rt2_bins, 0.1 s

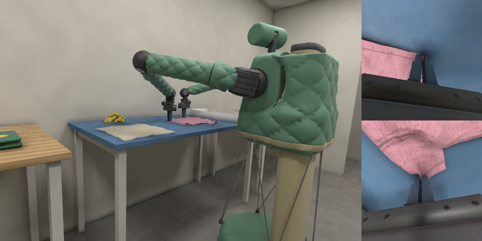R 862 -141 820, 0 0 -100, 0 100 0, 3. L 781 98 815, 0 -1 -100, 100 0 0, 5. Base. Camera -431 1152 1040, 71 -69 -14, -69 -72 4

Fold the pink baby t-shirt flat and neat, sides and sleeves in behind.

0 128 128 128 128 128 128 255 127 128 128 129 128 128 253 128 128 128
